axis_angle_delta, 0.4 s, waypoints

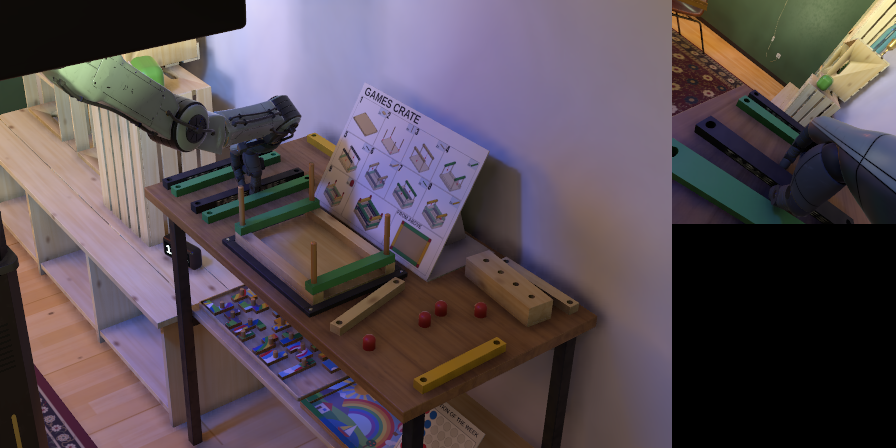R 650 310 21, -1 0 -100, 2 100 0, 15, tips 19 32 149, 20 80 150, 8 53 90, -13 48 80. Base. Camera -540 -1614 1289, 51 68 -52, 80 -60 0

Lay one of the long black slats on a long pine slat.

position: 0.0 0.0 0.0; rotation: 0.41 -0.91 -0.07 0.2; gripper: 1.2; thumb: 0.0 0.3 0.0; index: 0.0 -0.3 0.0; middle: 0.0 0.0 0.0; ring: 0.0 0.0 0.0
base: 0.0 0.0 0.0
